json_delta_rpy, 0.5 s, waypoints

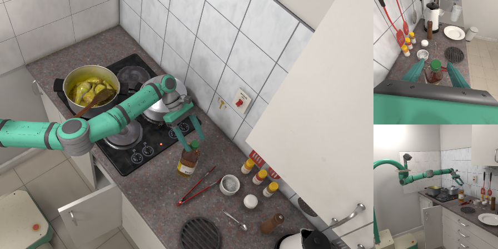R 737 -525 1179, 6 -77 -64, -100 -8 0, 76. Camera 114 -887 2394, 45 31 -84, 74 -65 16

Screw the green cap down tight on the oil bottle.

{"arm": {"position": {"x": -2.5, "y": -3.2, "z": 2.6}, "rotation": {"roll": 0.2, "pitch": 0.1, "yaw": 42.1}, "grip": 0.54}}
